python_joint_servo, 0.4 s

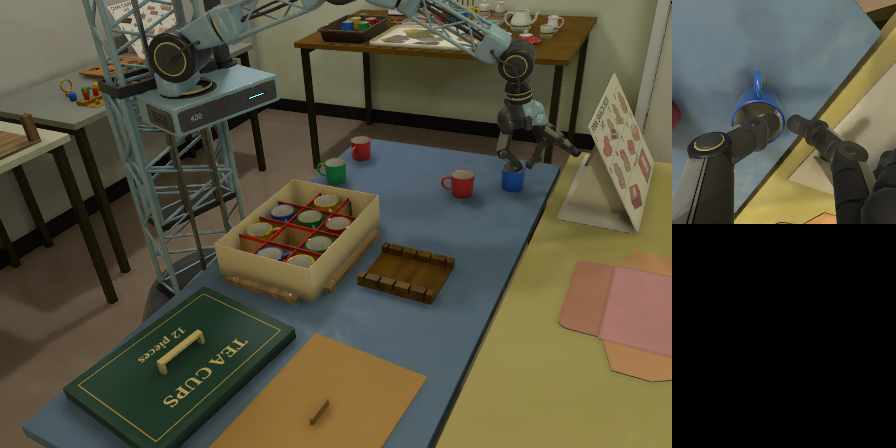R joints -35 65 -8 55 12 52 -23, 847 496 72, 10 11 -99, 66 74 15, 7, tips 0 -17 175, 30 123 158, 0 14 176, -30 125 157. Torso joints 494. Base. Camera 1525 -778 767, -64 56 -52, 69 72 -8
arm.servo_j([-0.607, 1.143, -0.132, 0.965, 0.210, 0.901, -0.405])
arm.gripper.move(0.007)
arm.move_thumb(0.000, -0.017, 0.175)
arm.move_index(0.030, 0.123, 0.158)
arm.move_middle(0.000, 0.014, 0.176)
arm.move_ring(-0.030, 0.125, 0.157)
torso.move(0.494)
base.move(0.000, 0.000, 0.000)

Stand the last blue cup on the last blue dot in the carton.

arm.servo_j([-0.606, 1.143, -0.131, 0.971, 0.210, 0.893, -0.407])
arm.gripper.move(0.000)
arm.move_thumb(0.000, -0.008, 0.172)
arm.move_index(0.030, 0.120, 0.161)
arm.move_middle(0.000, -0.001, 0.171)
arm.move_ring(-0.030, 0.122, 0.159)
